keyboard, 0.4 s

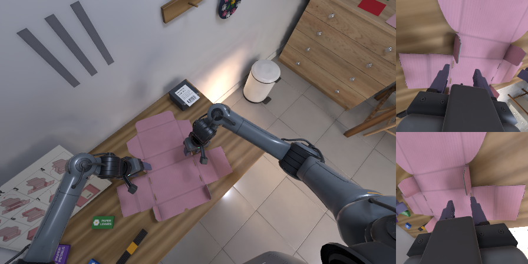R -31 818 226, -26 96 -10, 89 28 36, 40. L -242 818 141, 26 96 11, 89 -28 36, 58. Base. Camera 927, 0 93 36, 100 0 0

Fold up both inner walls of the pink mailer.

R> d99 f25 s21 i3 l7 z54 L> a58 f25 s83 k3 j6 z36
